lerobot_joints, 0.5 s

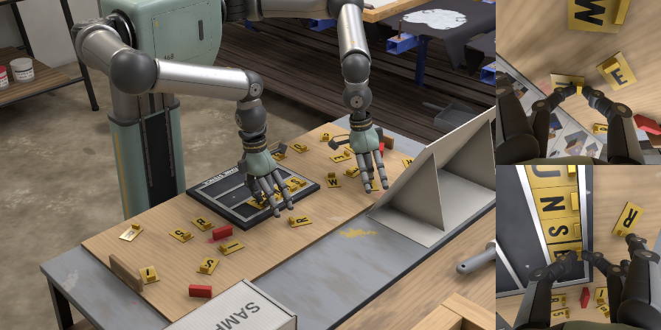R joints 99 21 -111 102 -69 -3 170, 529 -74 52, 13 1 -99, 99 -1 13, 3, tips 0 -10 144, 23 78 145, 0 11 146, -23 78 145. L joints 95 34 -111 86 -69 -6 104, 627 237 35, 18 7 -98, -78 62 -10, 8, tips 0 15 145, 23 -102 130, 0 -11 147, -23 -102 129. Torso joints 754. Base. Camera 1558 -1018 987, -65 57 -51, 67 74 -3
{"right_j1.pos": 99.0, "right_j2.pos": 21.2, "right_j3.pos": -110.8, "right_j4.pos": 102.0, "right_j5.pos": -69.0, "right_j6.pos": -3.0, "right_j7.pos": 170.3, "right_grip.pos": 2, "right_thumb_x.pos": 0.0, "right_thumb_y.pos": -9.5, "right_thumb_z.pos": 144.1, "right_index_x.pos": 23.0, "right_index_y.pos": 77.8, "right_index_z.pos": 145.4, "right_middle_x.pos": 0.0, "right_middle_y.pos": 10.7, "right_middle_z.pos": 146.2, "right_ring_x.pos": -23.0, "right_ring_y.pos": 77.5, "right_ring_z.pos": 145.4, "left_j1.pos": 95.1, "left_j2.pos": 33.7, "left_j3.pos": -110.8, "left_j4.pos": 85.5, "left_j5.pos": -69.2, "left_j6.pos": -5.5, "left_j7.pos": 104.1, "left_grip.pos": 6, "left_thumb_x.pos": 0.0, "left_thumb_y.pos": 15.0, "left_thumb_z.pos": 144.5, "left_index_x.pos": 23.0, "left_index_y.pos": -102.2, "left_index_z.pos": 129.6, "left_middle_x.pos": 0.0, "left_middle_y.pos": -10.6, "left_middle_z.pos": 146.8, "left_ring_x.pos": -23.0, "left_ring_y.pos": -102.3, "left_ring_z.pos": 129.2, "t1.pos": 753.7, "forward.pos": 0.0, "left.pos": 0.0, "turn_left.pos": 0.0}

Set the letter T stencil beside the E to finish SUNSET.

{"right_j1.pos": 98.4, "right_j2.pos": 20.4, "right_j3.pos": -110.5, "right_j4.pos": 98.9, "right_j5.pos": -69.6, "right_j6.pos": 0.6, "right_j7.pos": 168.3, "right_grip.pos": 0, "right_thumb_x.pos": 0.0, "right_thumb_y.pos": 9.9, "right_thumb_z.pos": 134.4, "right_index_x.pos": 23.0, "right_index_y.pos": 77.7, "right_index_z.pos": 145.4, "right_middle_x.pos": 0.0, "right_middle_y.pos": -19.4, "right_middle_z.pos": 129.2, "right_ring_x.pos": -23.0, "right_ring_y.pos": 77.4, "right_ring_z.pos": 145.5, "left_j1.pos": 95.2, "left_j2.pos": 33.7, "left_j3.pos": -110.8, "left_j4.pos": 85.6, "left_j5.pos": -69.2, "left_j6.pos": -5.5, "left_j7.pos": 104.1, "left_grip.pos": 0, "left_thumb_x.pos": 0.0, "left_thumb_y.pos": -4.0, "left_thumb_z.pos": 135.5, "left_index_x.pos": 23.0, "left_index_y.pos": -96.2, "left_index_z.pos": 134.6, "left_middle_x.pos": 0.0, "left_middle_y.pos": 18.9, "left_middle_z.pos": 129.7, "left_ring_x.pos": -23.0, "left_ring_y.pos": -96.7, "left_ring_z.pos": 133.9, "t1.pos": 753.7, "forward.pos": -0.1, "left.pos": 0.0, "turn_left.pos": 0.0}
